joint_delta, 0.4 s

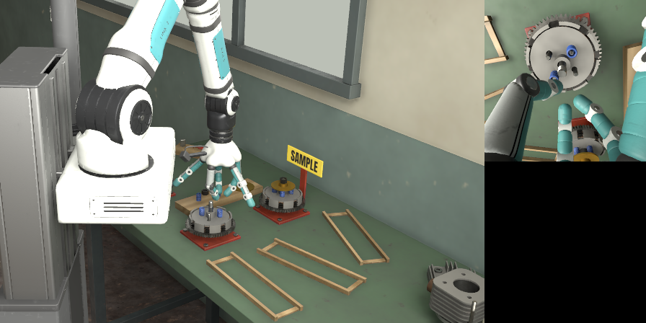R joints -61 37 120 0 23 2, 274 382 122, 0 0 -100, 52 85 0, 22, tips 0 -19 146, 112 -36 130, 11 15 147, -11 15 146, -111 -36 130. Torso joints 785. Base. Camera 228 -1237 904, 6 92 -39, 100 -5 4

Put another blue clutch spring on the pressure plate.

R448569335497598702499t500500500i500500500m500500500r500500500l500500500 B500500500
